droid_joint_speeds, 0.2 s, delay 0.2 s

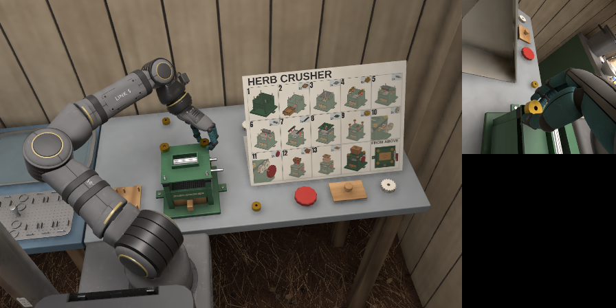R joints 121 -67 88 104 30 82 85, 401 -105 141, 0 0 -100, -60 -80 0, 21, tips 14 21 105, 18 54 105, 4 55 105. Torso joints 532. Base. Camera -371 -164 956, 66 0 -75, -6 -100 -5

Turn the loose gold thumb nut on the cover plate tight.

[-0.83, 1.11, -0.42, 0.86, -0.21, -1.64, -1.86, 0.62, -0.002, -0.008, -0.002, 0.000, 0.008, 0.000, 0.000, 0.007, 0.000, 0.000, 0.000, 0.000, 0.00]
